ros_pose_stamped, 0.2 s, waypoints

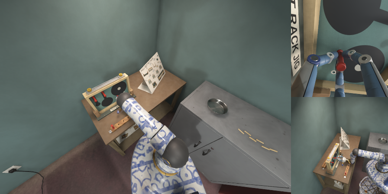R 642 256 92, 88 48 4, 10 -24 97, 12, tips 0 -12 146, 13 8 147, -12 7 147. Base. Camera 14 134 834, 61 -14 -78, -22 -97 0
pose: {position: {x: 0.6421, y: 0.2558, z: 0.0923}, orientation: {x: 0.428, y: 0.547, z: 0.662, w: 0.282}}
gripper: {position: 0.0120}
thumb: {thumb_x: 0.0000, thumb_y: -0.0124, thumb_z: 0.1462}
index: {index_x: 0.0129, index_y: 0.0081, index_z: 0.1471}
middle: {middle_x: -0.0124, middle_y: 0.0073, middle_z: 0.1467}
base: {forward: 0.0000, left: 0.0000, turn_left: 0.000}

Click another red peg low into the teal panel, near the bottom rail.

gripper: {position: 0.0163}
thumb: {thumb_x: 0.0000, thumb_y: -0.0154, thumb_z: 0.1452}
index: {index_x: 0.0149, index_y: 0.0091, index_z: 0.1461}
middle: {middle_x: -0.0154, middle_y: 0.0083, middle_z: 0.1457}
